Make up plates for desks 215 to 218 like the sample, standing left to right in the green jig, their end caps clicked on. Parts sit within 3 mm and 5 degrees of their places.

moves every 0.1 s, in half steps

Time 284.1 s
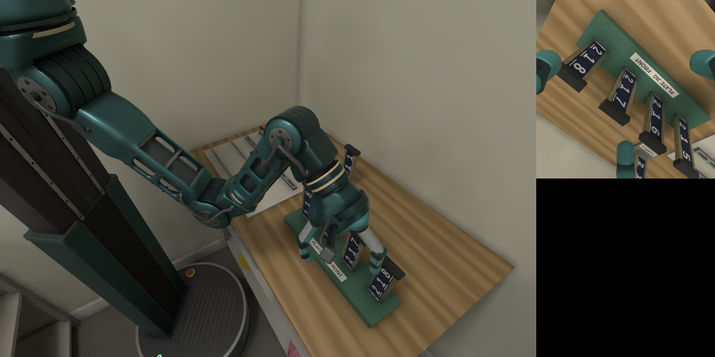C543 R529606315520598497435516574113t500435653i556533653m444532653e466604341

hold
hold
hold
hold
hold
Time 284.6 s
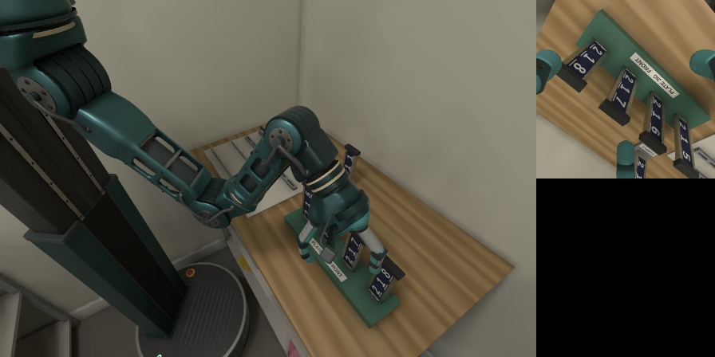C543 R530606315520598497435516574113t500435653i556533653m444532653e466604341

done
